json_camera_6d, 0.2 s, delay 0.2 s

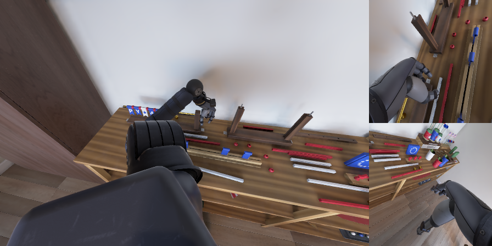R 502 296 145, 0 70 72, 94 -25 24, 96, tips 15 -12 123, 21 106 124, 4 106 125, -13 107 122, -28 104 102. L 116 -4 670, -11 82 56, -84 23 -50, 22, tips 15 -21 124, 15 -73 125, 6 -43 74, -10 -40 66, -22 -40 59. Base. Head 70 46. Camera 1487, 0 -70 -72
{"right": {"position": [0.502, 0.296, 0.145], "rotation": [-0.342, -0.674, 0.655, 0.940, -0.245, 0.238], "gripper": 0.096, "thumb": [0.015, -0.012, 0.123], "index": [0.021, 0.106, 0.124], "middle": [0.004, 0.106, 0.125], "ring": [-0.013, 0.107, 0.122], "little": [-0.028, 0.104, 0.102]}, "left": {"position": [0.116, -0.004, 0.670], "rotation": [0.538, 0.525, -0.659, -0.835, 0.229, -0.500], "gripper": 0.022, "thumb": [0.015, -0.021, 0.124], "index": [0.015, -0.073, 0.125], "middle": [0.006, -0.043, 0.074], "ring": [-0.010, -0.040, 0.066], "little": [-0.022, -0.040, 0.059]}, "base": [0.000, 0.000, 0.000], "head": [1.222, 0.801]}

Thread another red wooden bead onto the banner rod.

{"right": {"position": [0.501, 0.296, 0.145], "rotation": [-0.342, -0.675, 0.654, 0.940, -0.245, 0.238], "gripper": 0.096, "thumb": [0.015, -0.012, 0.123], "index": [0.021, 0.106, 0.124], "middle": [0.004, 0.106, 0.125], "ring": [-0.013, 0.107, 0.122], "little": [-0.028, 0.104, 0.102]}, "left": {"position": [0.225, 0.042, 0.640], "rotation": [0.323, 0.400, -0.858, -0.946, 0.115, -0.302], "gripper": 0.022, "thumb": [0.015, -0.021, 0.124], "index": [0.015, -0.073, 0.125], "middle": [0.006, -0.044, 0.074], "ring": [-0.010, -0.040, 0.066], "little": [-0.021, -0.040, 0.059]}, "base": [0.000, 0.000, 0.000], "head": [1.220, 0.800]}
